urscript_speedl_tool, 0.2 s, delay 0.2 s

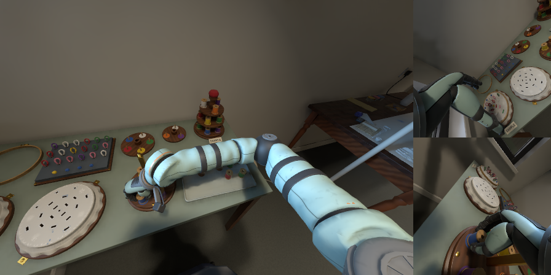R -173 473 178, 0 100 0, -100 0 6, 23, tips 13 20 105, 21 55 106, 5 57 106. L -487 180 -23, 0 100 0, 33 -1 -95, 81, tips 13 10 103, 18 -89 104, 3 -90 105. Base. Head -20 31. Camera 519, 6 71 70, 100 -9 0

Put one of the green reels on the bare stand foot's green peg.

speedl(in_tool([0.000, 0.000, 0.000, 0.00, 0.00, 0.00]), a=5) # right
rq_move(127) # right
set_thumb([0.000, -0.001, 0.000]) # right
set_index([0.000, 0.009, 0.000]) # right
set_middle([0.000, 0.010, 0.000]) # right
speedl(in_tool([0.000, 0.000, 0.000, 0.00, 0.00, 0.00]), a=5) # left
rq_move(0) # left
set_thumb([0.000, 0.000, 0.000]) # left
set_index([0.000, 0.000, 0.000]) # left
set_middle([0.000, 0.000, 0.000]) # left
set_base([0.000, 0.000, 0.00])
set_head([0.00, 0.00])
